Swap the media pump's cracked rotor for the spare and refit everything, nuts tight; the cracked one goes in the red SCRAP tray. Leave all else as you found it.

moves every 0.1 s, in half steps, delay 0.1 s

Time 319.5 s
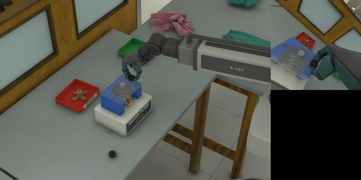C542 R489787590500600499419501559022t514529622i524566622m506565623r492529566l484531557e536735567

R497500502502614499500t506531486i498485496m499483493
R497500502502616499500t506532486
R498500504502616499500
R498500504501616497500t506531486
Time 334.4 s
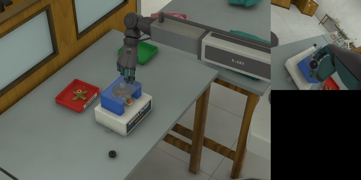C542 R489787590499600501486501401037t515521622i523573623m506574622r492531578l482532570e513736603

R499498503498440497500t500507500i500494500m500494500
R498498501499470498500t500504500i500491500m500490500
R500498500499490498500t500503500i500497500m500496500
R501500502t500503500i500496500m500496500
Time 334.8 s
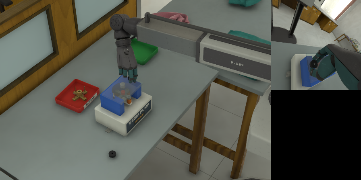C542 R488787590499600500525501403026t515526622i524567623m506567623r492531578l482532570e500736603

Rt501510498i499496499m500496499r500500499
Rt503527489i498486496m499487495r500499496l501500497
R501500502500530500500t506541477i497477492m499479489l502499496
R500500500500576500500t506542476i497476492m499478489r500499496
R500500500500606500500t506542476i496475492m499477489r500499496l502499496
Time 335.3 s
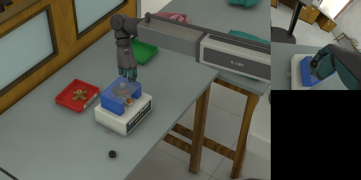C542 R489787590500600500516500401021t515529621i524565622m506565622r492531576l482532568e502736604

R500498500501614502500t507541476i495477492m499478489r500499496l501499496
R500500500501616502500t507537480i496480493m499481491r500499496l501499496
R498500501501616502500t508531485i497485495m496484493r500499496l501499496
R498500501501616502500t507524490i498490497m496488495r500499496l501500496
